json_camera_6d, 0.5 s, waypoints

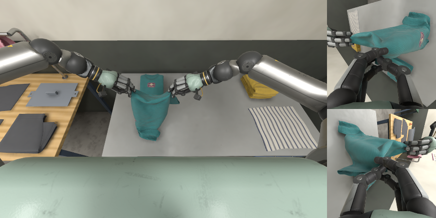R 47 -84 579, -82 28 50, -57 -42 -70, 0, tips 0 2 141, 23 -7 141, 0 16 149, -23 -7 141. L -162 -87 579, 71 35 61, -71 36 61, 0, tips 0 -2 140, 23 6 141, 0 -16 149, -23 4 141. Base. Head 0 60. Camera 1608, 0 -49 -87
{"right": {"position": [0.047, -0.084, 0.579], "rotation": [-0.013, 0.865, -0.501, -0.574, -0.417, -0.704], "gripper": 0.000, "thumb": [0.000, 0.002, 0.141], "index": [0.023, -0.007, 0.141], "middle": [0.000, 0.016, 0.149], "ring": [-0.023, -0.007, 0.141]}, "left": {"position": [-0.162, -0.087, 0.579], "rotation": [0.001, 0.866, -0.501, -0.706, 0.356, 0.613], "gripper": 0.000, "thumb": [0.000, -0.002, 0.140], "index": [0.023, 0.006, 0.141], "middle": [0.000, -0.016, 0.149], "ring": [-0.023, 0.004, 0.141]}, "base": [0.000, 0.000, 0.000], "head": [0.001, 1.050]}

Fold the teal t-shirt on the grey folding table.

{"right": {"position": [0.047, -0.100, 0.551], "rotation": [-0.013, 0.865, -0.501, -0.574, -0.417, -0.705], "gripper": 0.000, "thumb": [0.000, 0.016, 0.132], "index": [0.023, -0.007, 0.141], "middle": [0.000, -0.007, 0.140], "ring": [-0.023, -0.007, 0.141]}, "left": {"position": [-0.162, -0.103, 0.550], "rotation": [0.002, 0.866, -0.501, -0.705, 0.356, 0.613], "gripper": 0.000, "thumb": [0.000, -0.013, 0.132], "index": [0.023, 0.006, 0.141], "middle": [0.000, 0.005, 0.140], "ring": [-0.023, 0.004, 0.141]}, "base": [0.000, 0.000, 0.000], "head": [0.002, 1.047]}
